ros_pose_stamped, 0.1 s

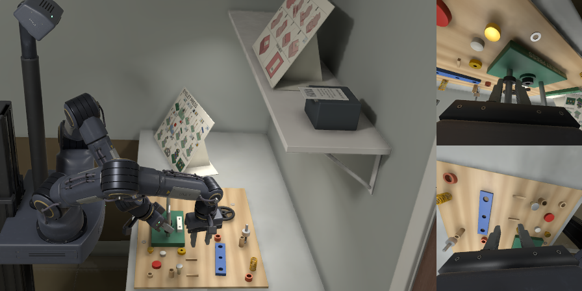R 508 -220 110, -5 17 -98, -97 -26 0, 38. L 405 -86 67, 58 34 -74, -50 87 0, 26. Base. Camera 354 -1588 1190, 12 88 -47, 99 -9 8
right_pose: {position: {x: 0.5079, y: -0.2200, z: 0.1101}, orientation: {x: -0.789, y: 0.608, z: 0.070, w: 0.054}}
right_gripper: {position: 0.0375}
left_pose: {position: {x: 0.4051, y: -0.0864, z: 0.0675}, orientation: {x: -0.239, y: 0.902, z: 0.094, w: 0.347}}
left_gripper: {position: 0.0259}
base: {forward: 0.0000, left: 0.0000, turn_left: 0.000}

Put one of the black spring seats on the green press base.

left_pose: {position: {x: 0.4054, y: -0.0861, z: 0.0488}, orientation: {x: -0.239, y: 0.902, z: 0.092, w: 0.346}}
left_gripper: {position: 0.0223}
base: {forward: -0.0001, left: -0.0001, turn_left: 0.000}
